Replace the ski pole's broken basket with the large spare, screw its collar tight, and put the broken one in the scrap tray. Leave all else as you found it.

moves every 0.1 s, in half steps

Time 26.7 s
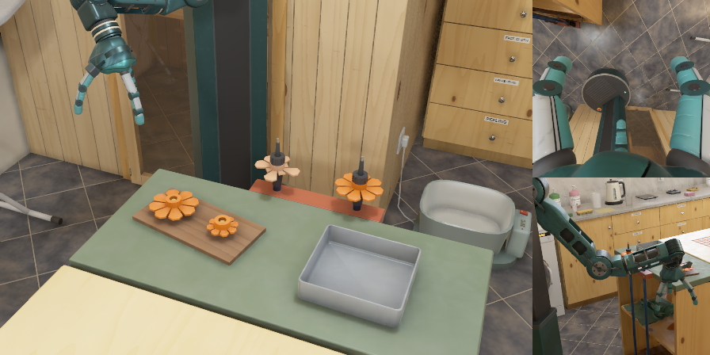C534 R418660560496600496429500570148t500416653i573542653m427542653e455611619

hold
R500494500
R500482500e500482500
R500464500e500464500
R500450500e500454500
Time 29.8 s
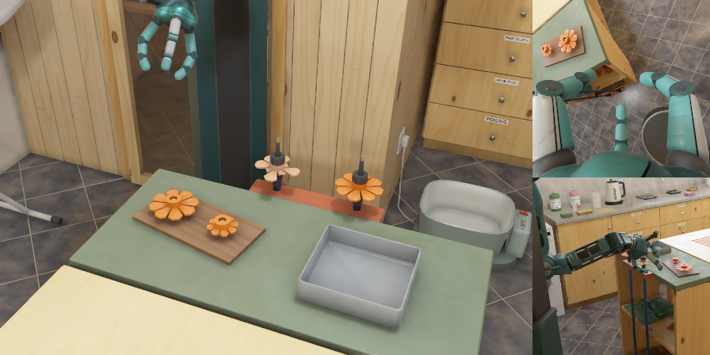C534 R449632551478577440477555580067t500451653i533519653m467519653e492607655

R525494494480510496500t500512500i495497500m505497500
R515496495487506498500t500513500i497498500m503498500
R508498498493504498500t500502499i497498499m503498499
Rt500511497i485491494m515491494
R502498499t500503500i499500500m501500500
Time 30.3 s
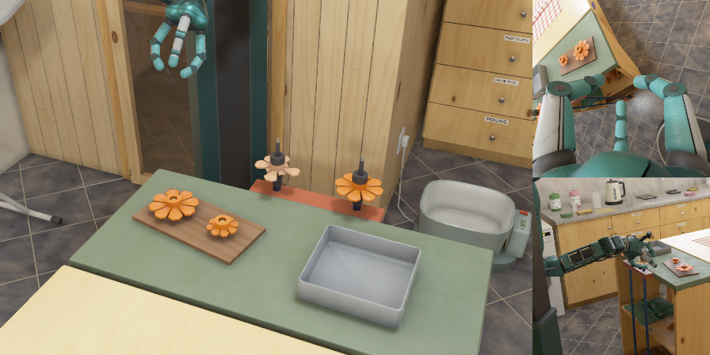C534 R453631550475571434483564575043t500465652i523513651m477513651e494607659

R502500499t500504501
Rt500500501
Rt500501500
hold
B501500501
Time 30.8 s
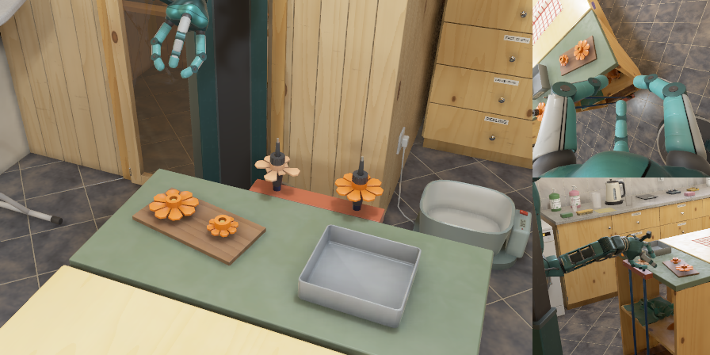C534 R453631550476571434483564575044t500469652i526515653m474515653e494607659

B509500509
B523500523
B538501540
R507504489 B550502553
B558503561
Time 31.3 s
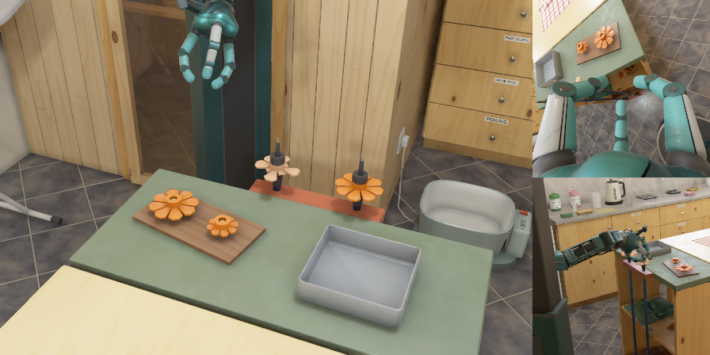C534 R475631532484571431474564572044t500469652i526515653m474515653e501607648

B559503561
R504500501 B554503556
B544502545
B530501530
R494496506498500499500 B513501512
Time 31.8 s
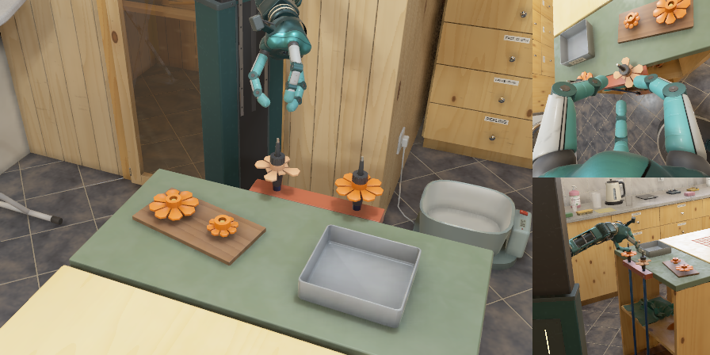C534 R510632512495571430462563567044t500469652i526515653m474515653e517607630

R491496505
hold
hold
hold
hold
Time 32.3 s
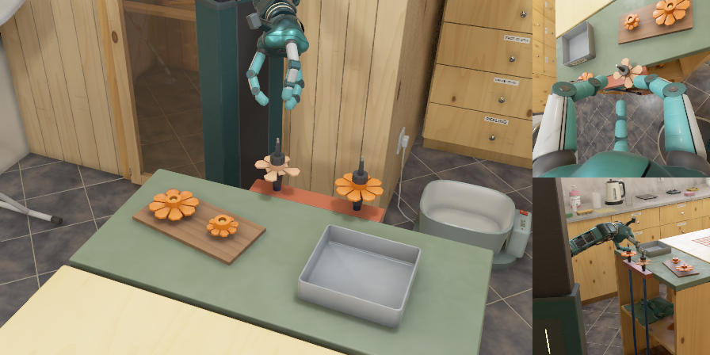C534 R508631513495571429463564567044t500469652i526515653m474515653e518607630

R503504489510502499500
R499504482522504495500
R494504473531506493500
R493506469536508493500
R494508466538510495500
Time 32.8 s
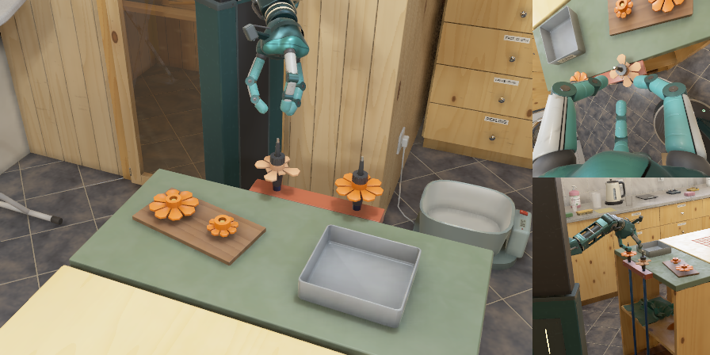C534 R507633508496585447469549581044t500469652i526515653m474515653e516607618

R496508466540512494500
R496508468540512494500
R494508468538510495500
R495510470538510495500
R496514472539510497500
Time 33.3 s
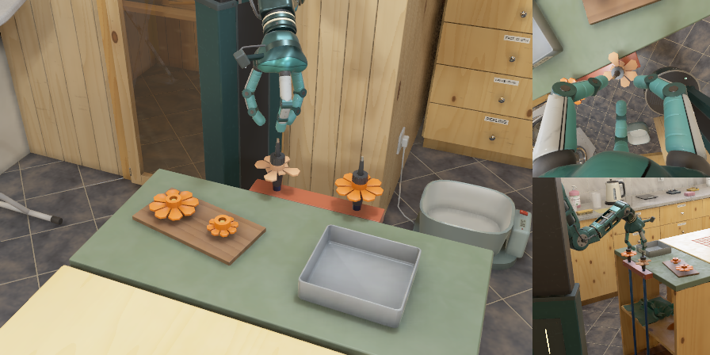C534 R506636500497598480479519596044t500469652i526515653m474515653e513602594

R498518473539510498500
R499522477539510498500
R498524480537512499500
R497528484537512499500
R499532490535510500500
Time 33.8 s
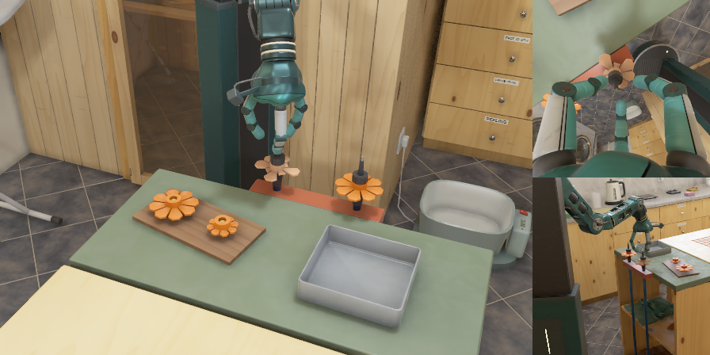C534 R506643496498599515489485598044t500469652i526515653m474515653e511590572

R500534494532508501500
R501532496521506502500
R501528498513504500500
R501522502
R501516502
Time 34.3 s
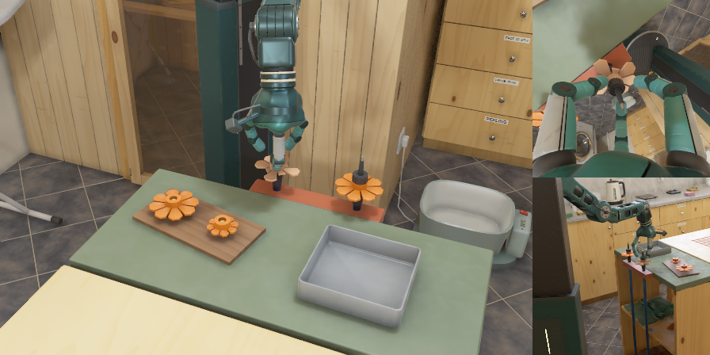C534 R506650496498596530493470595044t500469652i526515653m474515653e511580561

R499510502
R500506500
hold
hold
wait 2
Rt500505500i495497500m505497500
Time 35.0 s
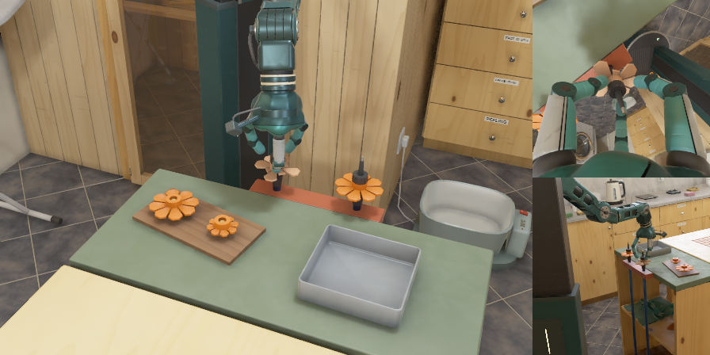C534 R506651496498596529493471595044t500469652i526515653m474515653e511581561

hold
Rt500505500i495497500m505497500
Rt500505500i495497500m505497500
Rt500505500i495497500m505497500
Rt500499500i495497500m505497500
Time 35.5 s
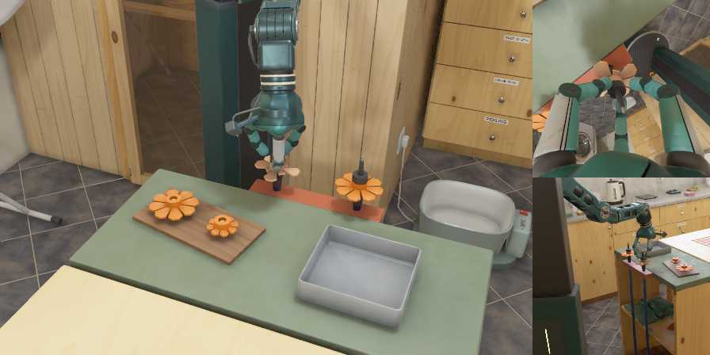C534 R506651496498596529493471595029t500475653i519511653m481511653e511581561

Ri495497500m503499500
Ri495497499m501500499
Ri495497500
Ri495497500
Rt500501500i496497500
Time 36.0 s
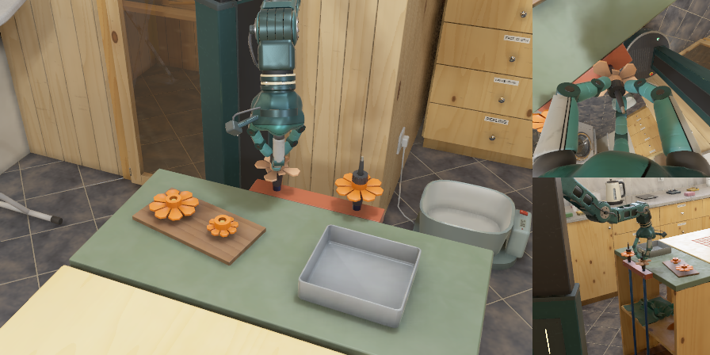C534 R506651496498596529493471595025t500473653i513507653m482510653e511581561

Rt500508497i491495495m509495496
Rt500518492i479488485m522487487
Rt500526486i470483474m532482477
R502498499500476500500t500529484i467481470m534480473
R504498499500434500500t500532481i464479465m537478468
R506498500500402500500t500535478i462478460m540477463
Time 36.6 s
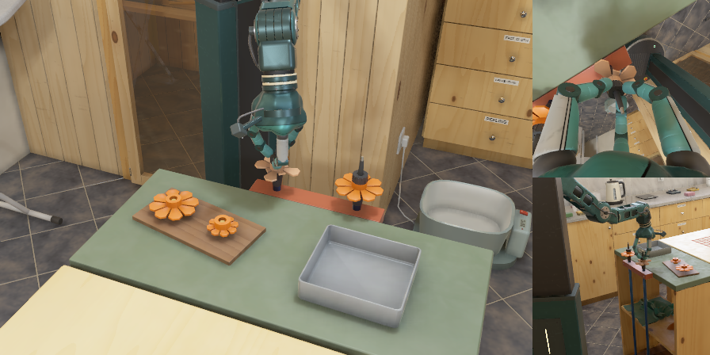C534 R505651496495596529482471594019t500476651i509505652m485509651e511581561

R507498502500390500500t500531483i466480468m535480471
R508500506500388500500t500532481i465480466m536479469
R507500508502386499500t500535478i462478460m539478464
R506500513502388499500t500539474i459476454m542476458
R505500515502388501500
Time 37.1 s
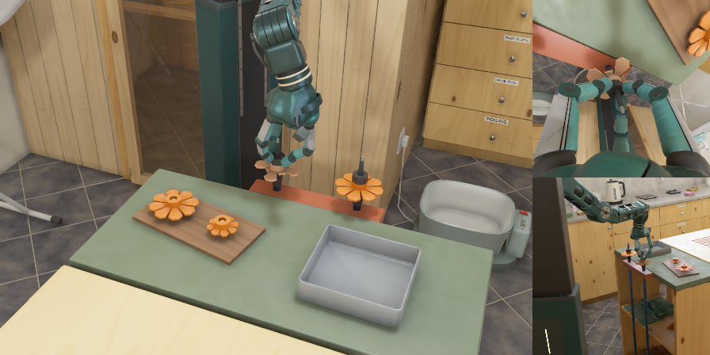C534 R505651495472596508409471530018t500476651i509505651m486508651e511581561

R503500518502388501500i460476454
R502506520504388501500i464479458
R498506521506388500500
R497506524506388500500
R493506525506388500500
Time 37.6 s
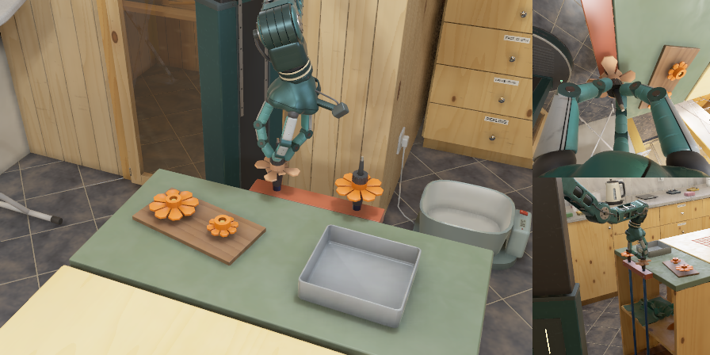C534 R507650494475595481421469448013t500476651i505503649m488507650e512581562

R491506524507388502500
R486506523507390504500
R484506522507390504500
R481506520507390504500
R479506519506390505500
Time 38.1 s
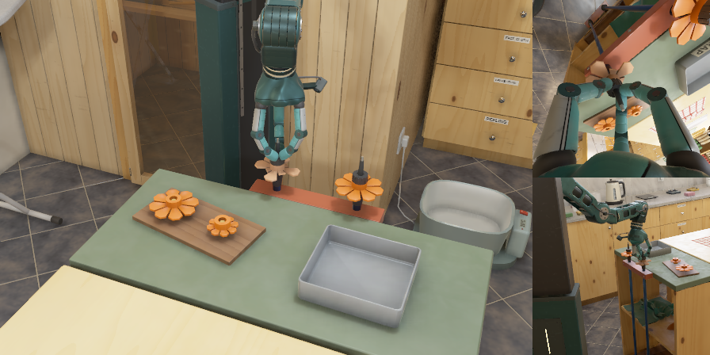C534 R508650494502595468501468405013t500476651i505503649m488507650e512581562

R476506516506390506500
R474506512504390507500
R474506510502390508500
R475506506502390508500
R474506504500390508500
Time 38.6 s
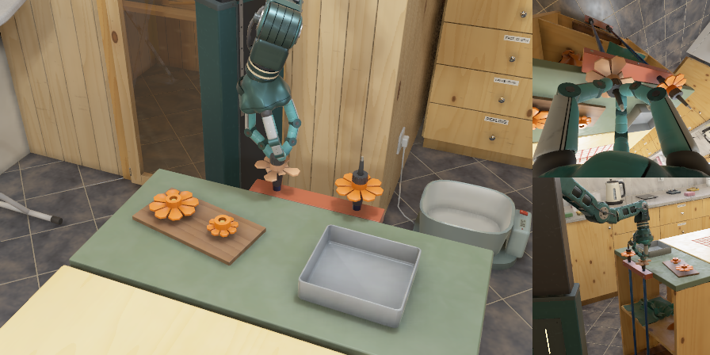C534 R508650496529595487585468458013t500476651i505503649m488507650e511581561

R475506499500390506500
R478506496498390507500
R482506495498390507500
R483506493497390505500
R487506491497390505500
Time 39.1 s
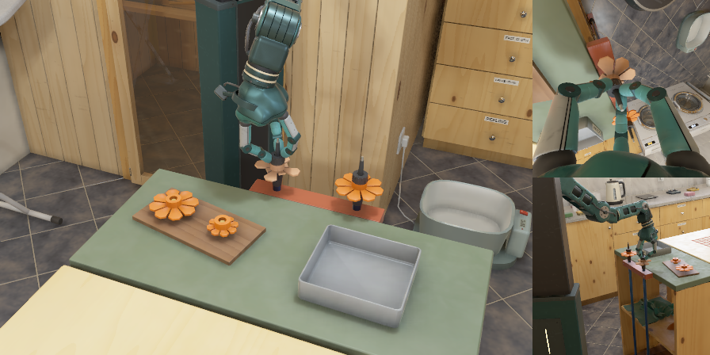C534 R507650497529595513586469540013t500476651i505503649m488507650e511580561

R489506491495388504500
R493506492494388502500
R495506491496412501500
R496506493496456501500
R496506495496488501500
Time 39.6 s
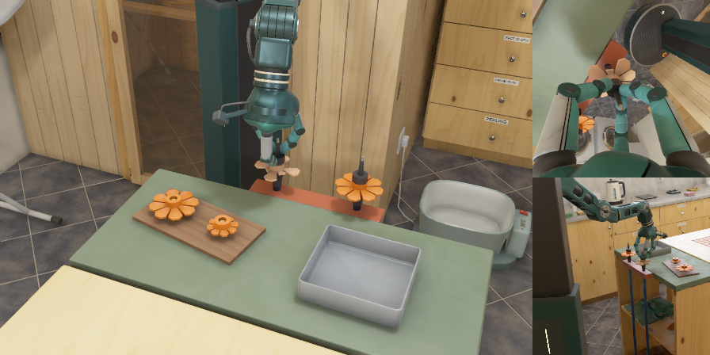C534 R506650497508595530523469592013t500476651i505503649m488507650e511580560

hold
hold
Rt500535478i467481464m536479464
Rt500522490i484491485m521488484
R496506495496506501500t500504499i509505500m498501499
R496506495496510501500t500497501i518511503m488507502
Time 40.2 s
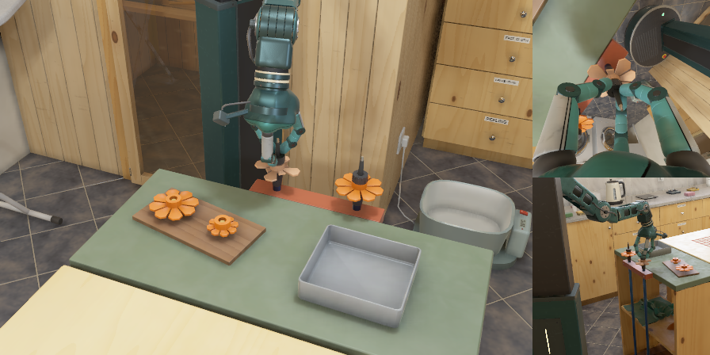C534 R506650497508595529523470592014t500475652i506504648m488507650e511580561

R497506497498522501500t500497501i521512505m487508503
R496504499500538500500t500497501m486508504
R496502501500570500500i506503501
R497500503500598500500m499500500
R497500505501612502500i498499500m502499500
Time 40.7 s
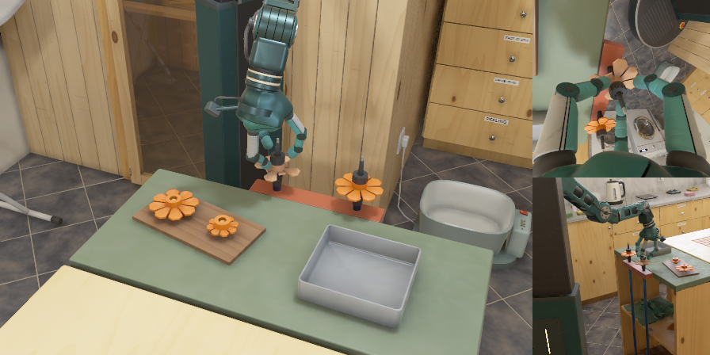C534 R505651496520595522563470572042t500472653i525514652m473516653e511581561

R497500505501616502500m503498499
R499500502501616502500
R499500502500616500500t500501500
R501500504500616500500
R501500504500616500500
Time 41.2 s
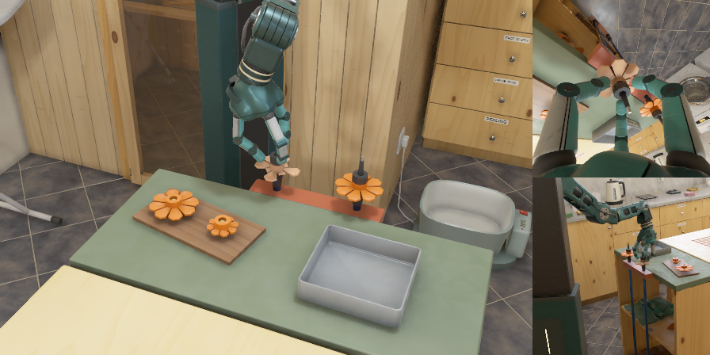C534 R505651497530595497595470493039t500473653i524514653m476514652e511582562

R503500503502616499500
R503500503502616499500
R503500503502616499500
R504500501500616500500
R504500501500616500500
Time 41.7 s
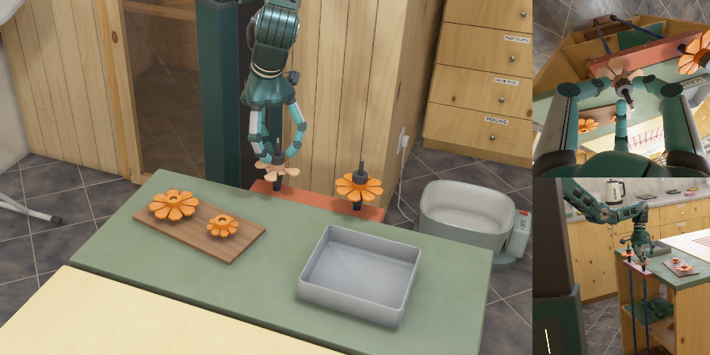C534 R506651497513595473542470414038t500473653i524514653m476514652e511582562

R502500501502616499500
R502500499502616499500
R501500498500618500500
R503500497499616498500
R501500498499616498500
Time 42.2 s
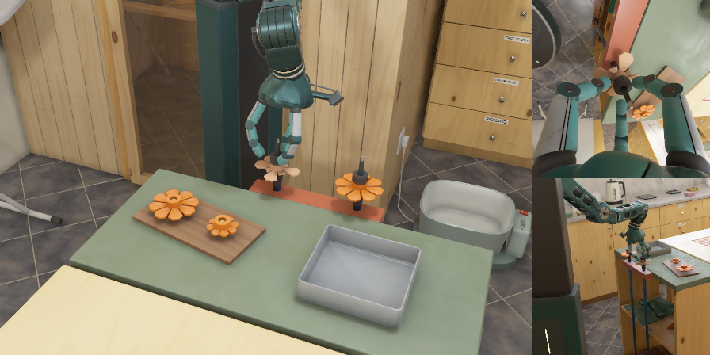C534 R506651496481596477440470426038t500473653i524514653m476514652e512581562

R501500498500618500500
R501500498500618500500
R501498498499616498500
R499498496499616498500
R497500497500616500500
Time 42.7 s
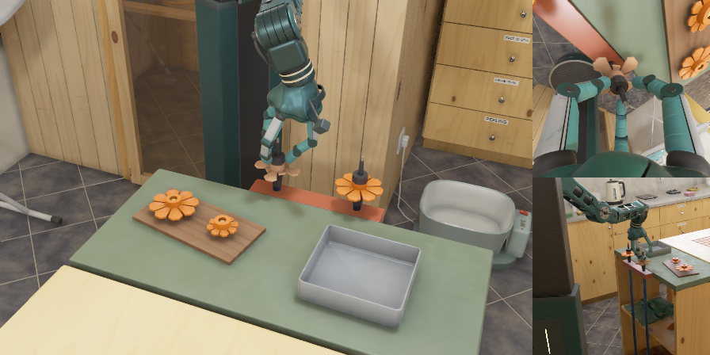C534 R506650496471596505405471514038t500473653i524514653m476514652e511581561

R497500497500616500500
R496500495498616501500t500500499
R495500497498616501500t500501499
R496500499498616501500
R496500499500608500500
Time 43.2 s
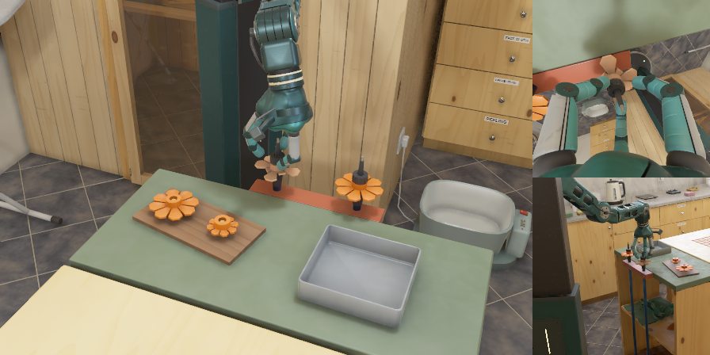C534 R506651496487596526455471584039t500472653i524514653m476514652e511581561

R498500501500570500500t500502499
R502500499500528500500t500501500
hold
R502500499
Rt500502500i497498500m502499500
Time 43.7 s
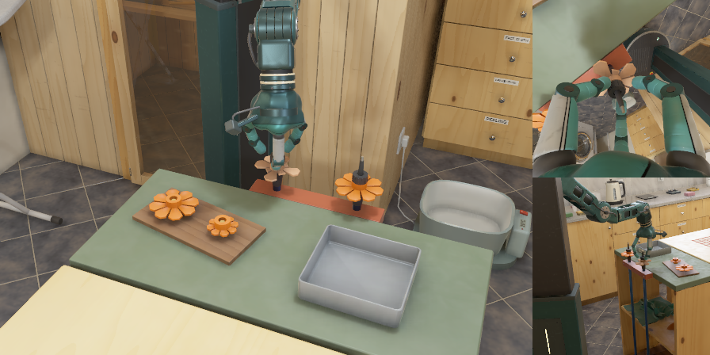C534 R506651496498596529493471595038t500473652i524514653m476514652e511580561

Rt500505500i495497500m504498500
Ri495497500m504498500
Rt500499500i495497500m504498500
Ri495497500m504498500
Ri495497499m504498500
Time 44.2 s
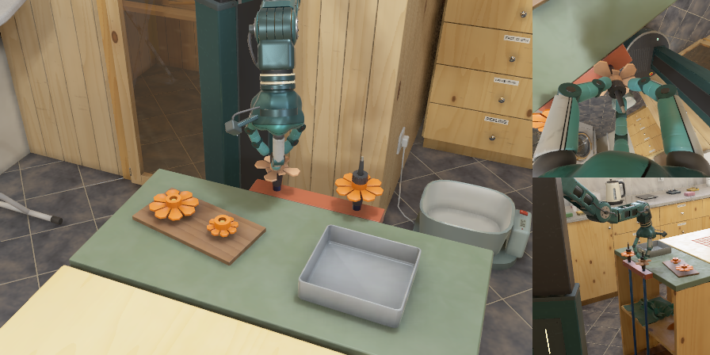C534 R506651496498596529493471595030t500474653i518510653m480511652e511580561

Ri495497500m505497500
Ri495497500m500500499
Ri495497500m499500500
Ri495497500
Rt500505498i494497496m508496497
Rt500511496i487493491m515491493
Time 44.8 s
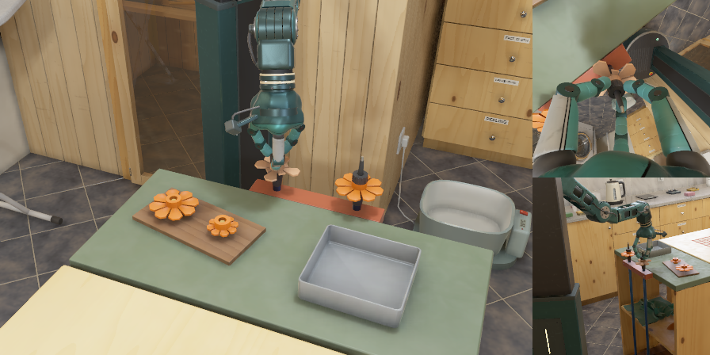C534 R506651496498596529493471595025t500473653i511506654m481511653e511581561

R502500499500494500500t500515494i482490487m520489489
R504500499500456500500t500517493i480489486m521488488
R504498501500416500500t500518493i480488486m522487487
R507498502500394500500t500516493i481489487m520489488
R506500506500388500500t500517493m519489489
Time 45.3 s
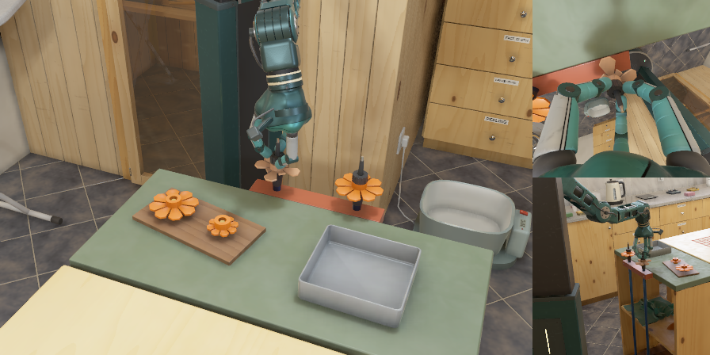C534 R505651496484596525449471581020t500475652i510506652m484509652e511581561

R507500508500388500500t500519492i479487485m521488487
R505500511502388499500t500521490i476486482m524486484
R506500513504388499500t500524488i474484479m526485482
R505500515504388501500i474484479
R501500518504388501500i474484479
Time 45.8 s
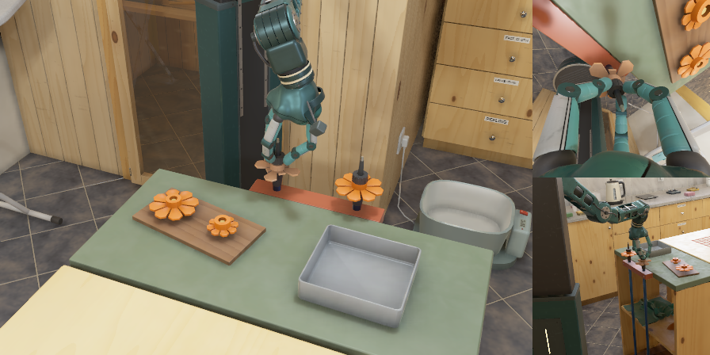C534 R506650495471596502405471511019t500475652i510506652m485509652e511581561

R500500521504388501500i474484479
R496500522504388501500
R494500523505390503500i474483479
R492500523505390503500i474483479
R490500522505388503500i474483479
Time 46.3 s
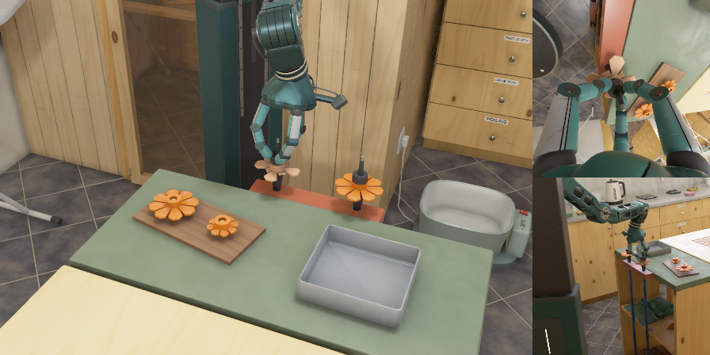C534 R507650494485595474447470421019t500476651i511506652m485509652e511581561

R486500521503388503500i473483479
R483500520504390505500t500522489i473483479
R482500518504390505500i473483478m526486482
R480500517504390505500i473482478m526486482
R479500513501390504500i473482478m526486482
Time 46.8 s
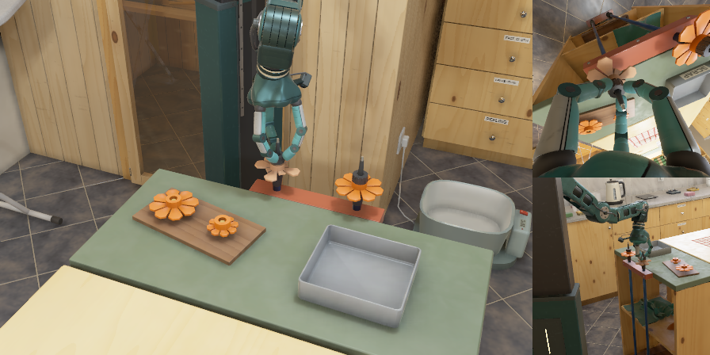C534 R508650495514595472538469413019t500476651i511506652m485509652e511581561

R478500511501390504500i473482478m527486482
R477500507500390506500i473482478m527486482
R476500505500390506500i473482478m527486482
R480500502499390504500i473482478m527486482
R479500500499390504500i474482478m527486481
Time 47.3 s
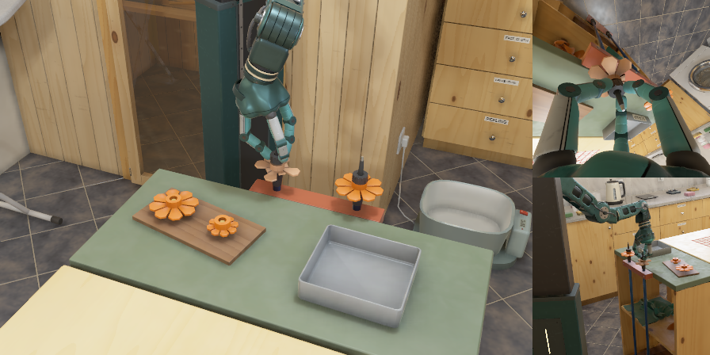C534 R508650496530595496594469485019t500476651i510506652m485509652e511581561

R480500498499390502500i474482478m528486481
R484500496499390502500i474482478m528486481
R486500494499390502500t501522490i474482479m528486481
R489500493497388503500t501522490i475483479m528486481
R492500494496388501500i475483479m528486481
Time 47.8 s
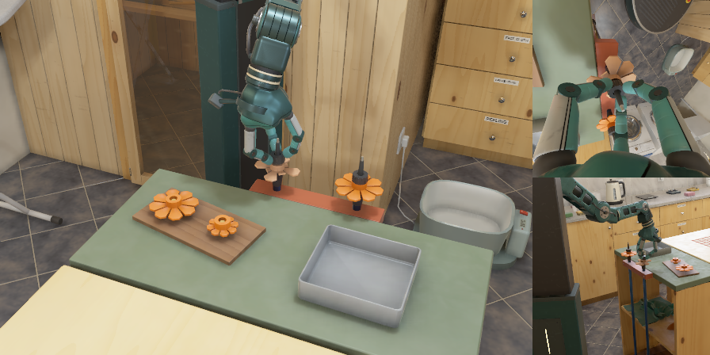C534 R507650497523595521571469563019t500476651i510506652m484509652e511581561

R494500494498396501500t501522489i475483479m528486481
R494500494498432501500t501522489i475483479m528487481
Rt501522489i475483479m528487481
Rt501522489i475483479m528487481
Rt501522489i475483479m528487481
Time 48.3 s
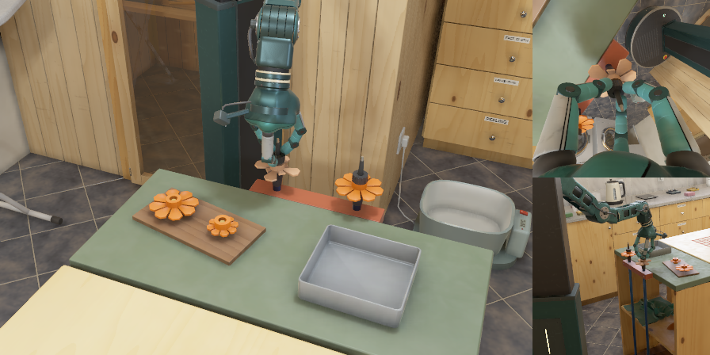C534 R506650497507596528522471593019t500476651i510506652m485509652e511581561

Rt501517492i480486485m521490487
Rt500506498i493495496m508496497
R497500497t500499500i501500500m499500500
R497500497500504500500t500499500
R497500497500510500500t500498499i501501499m499500499
R495500497500522500500t500498500i501501499m499500499
R496500499500538500500t500495500i505503499m496502499
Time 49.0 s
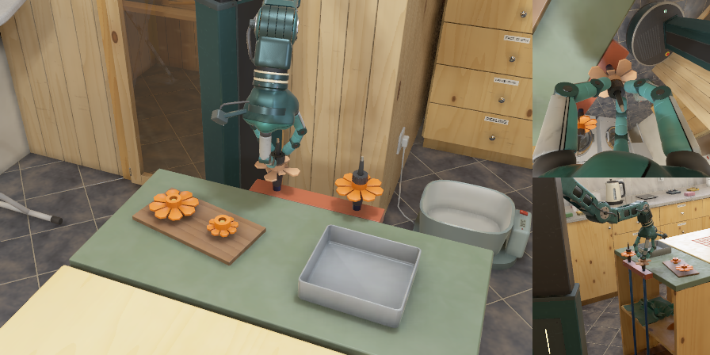C534 R506650496509596528526471592025t500474651i512507652m481511652e511581561

R496500501500570500500t500497501i510506500m495503500
R496502501501598502500i510506501m495503500
R497502503501612502500t500501501m497502500
R499500504500616500500t500503500m499500500
R499500504500618500500
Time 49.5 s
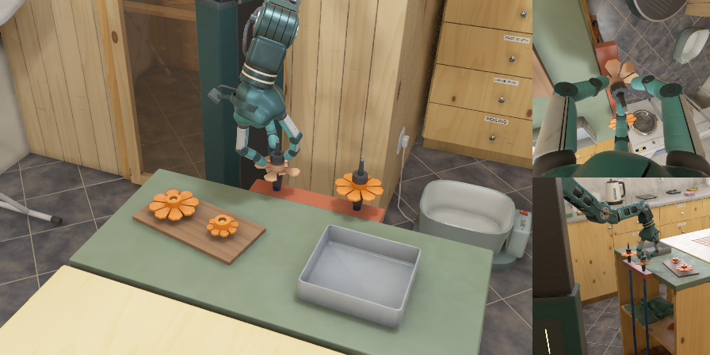C534 R505650496527596512586470541039t500471652i523513652m475514652e511581562

R499500504500618500500
R499500504502616499500
R501500504502616499500
R502500501502616499500m501500500
R503500503500616500500
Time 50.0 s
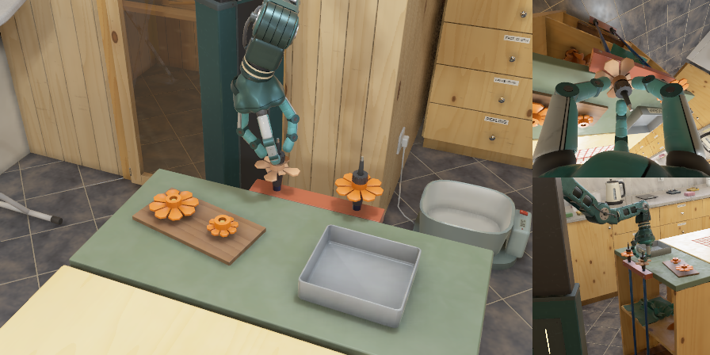C534 R505650497525595483579470446038t500473652i523513653m476514652e511582562

R503500503502616499500
R505500503502616499500
R504498499502616499500
R502500501500614500500
R502500499500616500500
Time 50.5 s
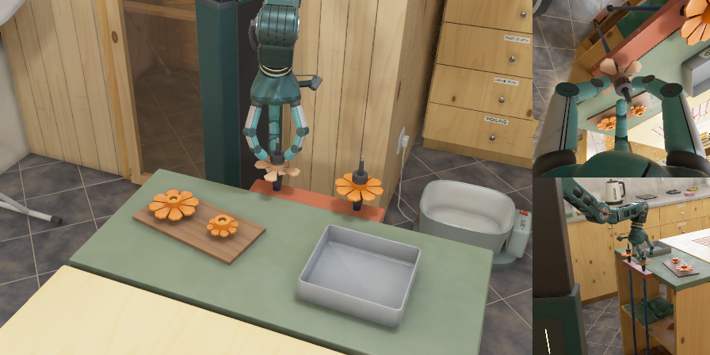C534 R506650497498596470494470405038t500473652i523513653m476514652e511582562

R504500499500616500500
R501498498499616498500
R501500498499616498500
R501500498499616498500
R501500498500616500500
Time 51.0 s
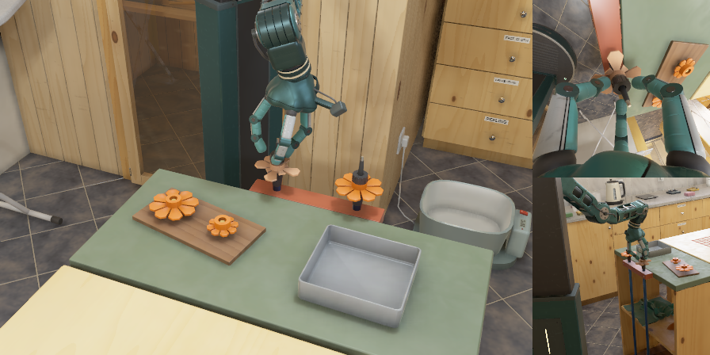C534 R506650497475596484420471448038t500473652i523513653m476514652e511581562

R501500496500618500500
R499500496499618498500
R499500496499616498500
R497500497500616500500
R497500497500616500500
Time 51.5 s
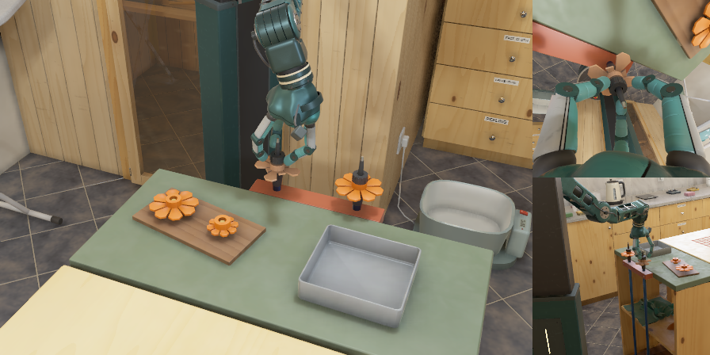C534 R506650496476596516419471551038t500472652i523513653m476514652e511580561

R495498497498616501500t500501500
R495500497498616501500
R496500499500608500500
R498500501500570500500
hold
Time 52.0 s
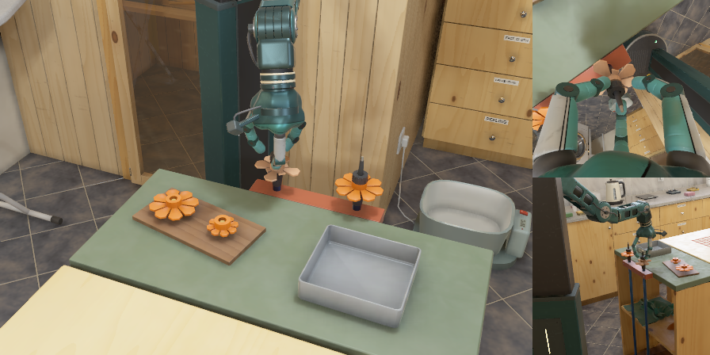C534 R505650496498596529491471595038t500473652i523513653m476514652e511580561

hold
hold
R502500499500500500500
Rt500502500i497498500m502499500
Rt500505500i495497500m504498500
